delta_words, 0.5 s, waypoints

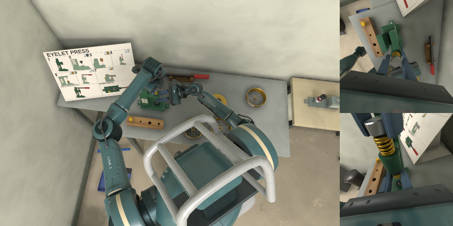R -52 1087 451, -89 45 -4, -4 0 100, 23. L -59 983 451, 1 100 0, 56 0 83, 33. Base. Camera 1999, 1 95 32, 100 -1 0

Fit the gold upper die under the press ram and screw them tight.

R up 1 tipaway 0 close 23 L up 1 cw 7 close 9 B500500500
